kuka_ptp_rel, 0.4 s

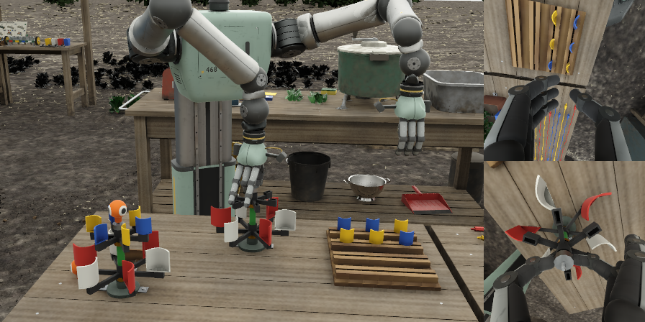R joints 113 7 -130 116 -48 6 -120, 413 -36 1009, -1 -1 -100, 68 -73 0, 22, tips 0 -22 128, 23 94 136, 0 18 130, -23 92 138. L joints 120 48 -127 93 -75 19 109, 558 356 1133, 0 0 -100, -92 39 0, 17, tips 0 18 145, 23 -16 147, 0 -17 147, -23 -16 146. Torso joints 873. Base. Camera 1661 -599 1550, -87 37 -31, 39 92 1

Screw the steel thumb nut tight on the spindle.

R: PTP_REL {A1 -4.52, A2 2.33, A3 5.41, A4 -0.97, A5 -6.69, A6 -1.64, A7 47.72}
R: GRIP(6.5)
R: SET_index({index_x 0.0, index_y -8.2, index_z 4.4})
R: SET_ring({ring_x 0.0, ring_y -3.0, ring_z 1.4})
L: PTP_REL {A1 0.02, A2 0.11, A3 -0.04, A4 -0.03, A5 0.01, A6 0.01, A7 -0.13}
L: GRIP(16.9)
